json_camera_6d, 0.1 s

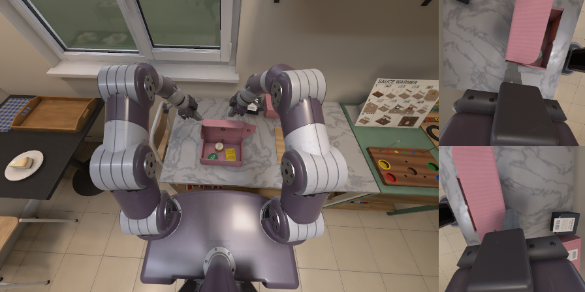R 60 -159 782, -35 31 89, 8 -93 35, 0. L -103 -139 775, 43 35 83, -5 93 -37, 0. Base. Camera 861, 0 -50 -86
{"right": {"position": [0.060, -0.159, 0.782], "rotation": [-0.935, -0.189, -0.300, 0.076, -0.933, 0.351], "gripper": 0.000}, "left": {"position": [-0.103, -0.139, 0.775], "rotation": [0.902, -0.117, -0.415, -0.048, 0.929, -0.367], "gripper": 0.000}, "base": [0.000, 0.000, 0.000]}

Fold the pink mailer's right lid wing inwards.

{"right": {"position": [0.122, -0.160, 0.787], "rotation": [-0.932, -0.194, -0.306, 0.078, -0.933, 0.353], "gripper": 0.000}, "left": {"position": [-0.058, -0.151, 0.766], "rotation": [0.915, -0.091, -0.393, -0.062, 0.930, -0.361], "gripper": 0.000}, "base": [0.000, 0.000, 0.000]}
